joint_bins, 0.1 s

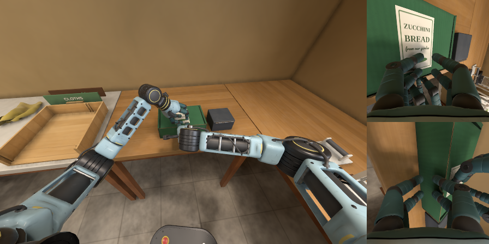R joints 71 19 -89 105 26 -79 79, 524 38 57, 70 15 -70, 69 15 71, 16, tips 19 -16 131, 19 16 131, -19 16 131, -19 -16 131. L joints 47 18 -32 90 54 -84 145, 588 44 106, 33 -52 -79, 17 -79 59, 14, tips 18 15 131, 19 -15 131, -19 -20 133, -19 15 131. Torso joints 624. Base. Head 4 45. Camera 134 7 526, 70 5 -71, 8 -100 0

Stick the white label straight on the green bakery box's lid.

129 133 130 136 129 124 128 37 128 128 128 128 128 128 128 128 128 128 128 128 127 132 131 133 131 125 127 46 128 128 127 128 128 127 128 128 128 128 128 128 128 128 128 128 128 128
